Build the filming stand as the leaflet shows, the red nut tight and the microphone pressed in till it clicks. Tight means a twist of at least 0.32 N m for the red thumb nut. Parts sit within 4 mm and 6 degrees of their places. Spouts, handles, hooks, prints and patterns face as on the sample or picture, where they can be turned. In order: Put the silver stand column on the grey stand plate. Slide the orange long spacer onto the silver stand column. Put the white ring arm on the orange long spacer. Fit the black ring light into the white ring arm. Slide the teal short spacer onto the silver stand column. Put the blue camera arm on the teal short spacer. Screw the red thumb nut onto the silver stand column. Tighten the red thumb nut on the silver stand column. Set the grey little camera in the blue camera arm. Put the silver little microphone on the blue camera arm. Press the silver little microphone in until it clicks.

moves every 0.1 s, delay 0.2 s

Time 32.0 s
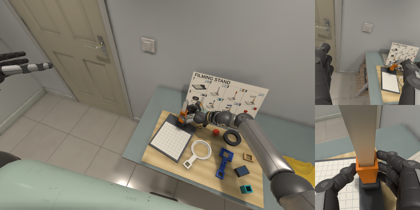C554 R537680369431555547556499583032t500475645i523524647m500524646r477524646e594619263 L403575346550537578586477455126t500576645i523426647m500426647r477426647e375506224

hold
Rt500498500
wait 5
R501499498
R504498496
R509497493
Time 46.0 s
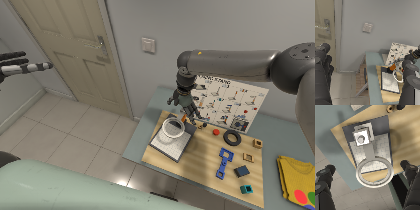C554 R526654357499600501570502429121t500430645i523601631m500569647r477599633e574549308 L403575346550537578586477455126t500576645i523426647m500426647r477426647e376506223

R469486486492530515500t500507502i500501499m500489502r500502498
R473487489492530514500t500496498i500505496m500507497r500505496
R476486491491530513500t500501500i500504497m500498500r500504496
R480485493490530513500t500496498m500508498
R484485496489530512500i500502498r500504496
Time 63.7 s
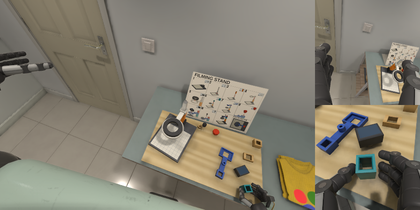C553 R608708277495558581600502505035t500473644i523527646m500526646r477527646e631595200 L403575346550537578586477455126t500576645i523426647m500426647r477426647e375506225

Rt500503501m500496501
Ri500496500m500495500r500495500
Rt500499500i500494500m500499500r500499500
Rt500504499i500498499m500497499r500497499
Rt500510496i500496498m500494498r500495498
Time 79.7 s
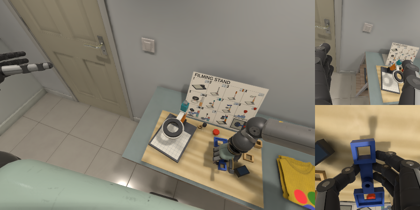C554 R579689310499600500400499509018t500479644i523520646m500515646r477515646e627575271 L403575346550537578586477455126t500576645i523426647m500426647r477426647e375506224

R488474511500472500500e492483517
R489476511499473500500e492481517
R488476512499473501500
R488475512500473500500
R488476512500473500500
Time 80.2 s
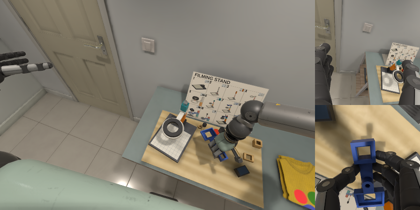C554 R573676316499600499409499458018t500479644i523520646m500515646r477515646e624566279 L403575346550537578586477455126t500576645i523426647m500426647r477426647e375506224

R488476513500473500500
R487477514500473500500
R486478514500473500500
R486479514500473500500e486482514
R486479515500473500500e485481513
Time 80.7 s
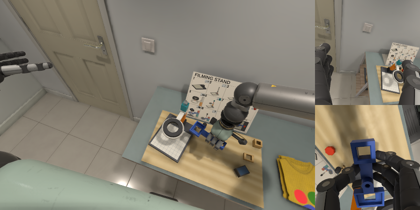C554 R566663324501600498443499418018t500479644i523520646m500515646r477515646e617558287 L403575346550537578586477455126t500576645i523426647m500426647r477426647e375506224

R485480516501473500500e484485515
R485481515500473500500i500489496r500490497e483485514
R484482516500473500500
R484483517501473500500
R483483517501472500500
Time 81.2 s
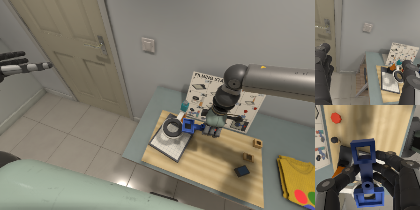C554 R557652333502600498491499400018t500479644i523520646m500515646r477515646e608549294 L403575346550537578586477455126t500576645i523426647m500426647r477426647e375506224

R483485517500473500500
R483485518500473500500
R483487518501474500500
R482487519501473501500
R482488519501472500500
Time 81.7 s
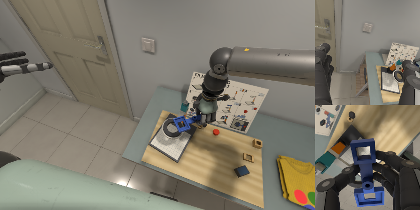C554 R548644343503600500542498409018t500479644i523520646m500515646r477515646e596542300 L403575346550537578586477455126t500576645i523426647m500426647r477426647e376506223

R482489520501473500500
R480490521501476500500
R479491522501481500500
R482498518501488500500
R487505513501494500500
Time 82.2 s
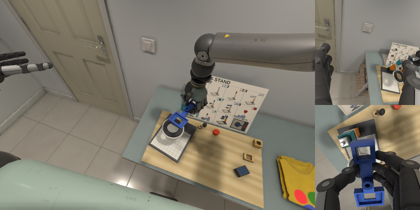C554 R537639355503600502579499439018t500479644i523520646m500515646r477515646e581538305 L403575346550537578586477455126t500576645i523426647m500426647r477426647e376506223

R494509506
R499509501
R502506498
hold
hold
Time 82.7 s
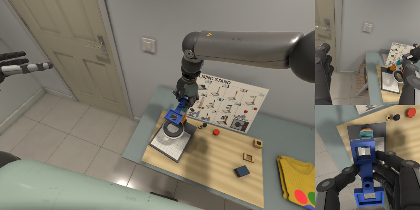C554 R532642360503600502584499446018t500479644i523520646m500515646r477515646e576541307 L403575346550537578586477455126t500576645i523426647m500426647r477426647e376506223

R500499499
hold
R501499499499500500500
R502501499498500499500
R503505499498501499500
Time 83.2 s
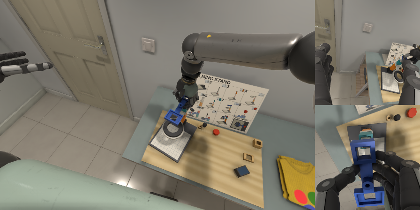C554 R532643360503600502584499446018t500479644i523520646m500515646r477515646e575541307 L403575346550537578586477455126t500576645i523426647m500426647r477426647e376506223

R503510499499501499500
R502512499
R502512499
R501510499
R501509499
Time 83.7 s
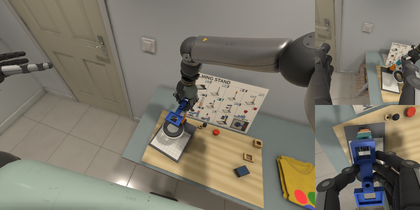C554 R533647361504600500584496445018t500479644i523520646m500515646r477515646e573545308 L403575346550537578586477455126t500576645i523426647m500426647r477426647e376506223

R501508499500500500500
R501507499
R501506499
hold
R501500498
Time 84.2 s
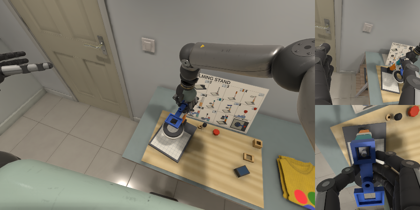C554 R533653361504600500584496445018t500479644i523520646m500515646r477515646e571548308 L403575346550537578586477455126t500576645i523426647m500426647r477426647e376506223

hold
hold
Rt500514495i500491497m500493497r500492497
Rt500505499i500497499m500497499r500497499
Rt500499500i500501500m500501500r500501500
hold
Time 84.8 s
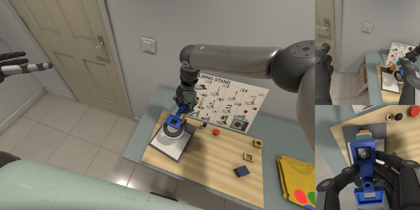C554 R533653361504600500584497445019t500478644i523521646m500515646r477516647e572548308 L403575346550537578586477455126t500576645i523426647m500426647r477426647e376506223

Rt500499500i500501500m500501500r500501500
Rm500501500r500501500
Rt500497500i500503500m500503500r500503500
Rt500493500i500507500m500508500r500508500
Rt500491500m500511500r500511500
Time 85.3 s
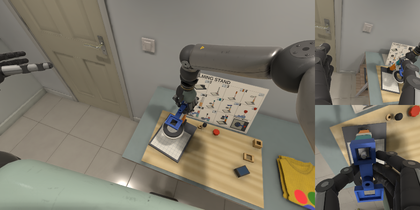C554 R533653361504600500584496445024t500476644i523523646m500517646r477518647e572548308 L403575346550537578586477455126t500576645i523426647m500426647r477426647e376506223

Rt500494500i500505501
Rt500498500i500501501
Rt500501500
hold
hold
hold
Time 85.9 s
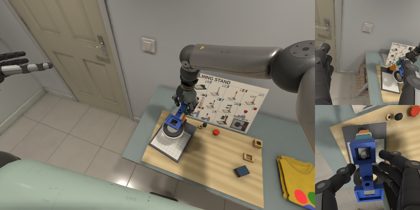C554 R533653361504600500584496445041t500470645i523528647m500528646r477529647e572548308 L403575346550537578586477455126t500576645i523426647m500426647r477426647e376506223

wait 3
R501498499t500498500i500502500m500502500r500502500
R501494499t500494500i500506500m500506500r500505500
R501488498t500498500i500502500m500502500r500501500
R504481496t500496500i500504500m500504500r500504500
R510477492500502500500t500494500i500505500m500505500r500505500e511483497
R522480485500506500500e526483493
R533488479500510501500e539490489
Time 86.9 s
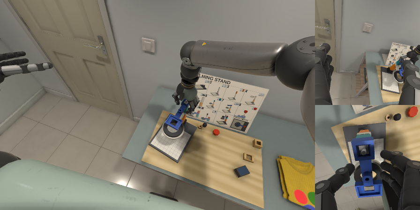C554 R534647360504600500583496445048t500466645i523532647m500532646r477532647e575542307 L403575346550537578586477455126t500576645i523426647m500426647r477426647e376506223

R544495476500515501500e546495485
R549500475500519501500r500501500
R549509479500521501500
R549519483500521500500
R544529490500520500500
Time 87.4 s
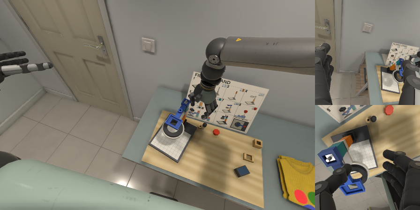C554 R554644350503600500566498425057t500461645i523536647m500536646r477536647e600540299 L403575346550537578586477455126t500576645i523426647m500426647r477426647e376506223

R540537496500520500500
R535542502500521500500
R530545506501521501500
R527548507501520501500
R525549509501520500500
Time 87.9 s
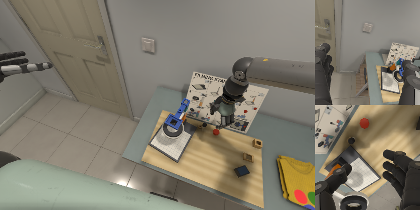C554 R576662348502600499532498405057t500461645i523536647m500536646r477536647e609555294 L403575346550537578586477455126t500576645i523426647m500426647r477426647e375506224

R523547510501520500500
R522544509501518500500
R517539507501512500500
R511531504501506499500
R507522502
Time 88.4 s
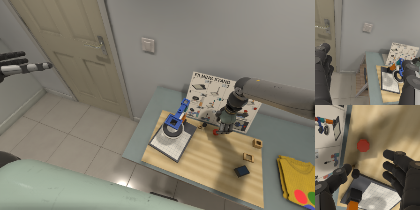C554 R589689353501600499496499400057t500461645i523536647m500536646r477536647e601574295 L403575346550537578586477455126t500576645i523426647m500426647r477426647e375506223

R503513500501500500500
R500506499
hold
hold
hold
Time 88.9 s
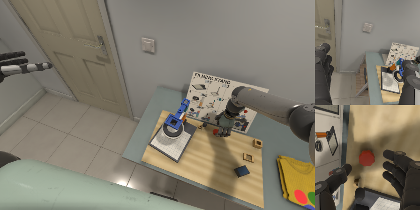C554 R591698355501600500493500400057t500461645i523536647m500536646r477536647e597580295 L403575346550537578586477455126t500576645i523426647m500426647r477426647e376506223

R501502499
R500506499t500502500i500498500m500498500r500498500
R499512499t500501500i500499500m500499500r500499500
R498517499t500507500i500496500m500497500r500496500
R500517499t500501500i500498500m500499500r500498500
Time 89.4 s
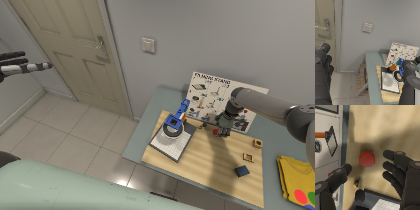C554 R590701355501600500493500400056t500462645i523536647m500536646r477536647e594582296 L403575346550537578586477455126t500576645i523426647m500426647r477426647e375506223

R500515498t500504500i500497500m500496500r500497500
R501511498t500503500m500498500
R501507498t500510498i500494499m500495499r500494499
R501502499t500502500i500498500m500498500r500498500
Rt500506499i500496499m500496499r500496499
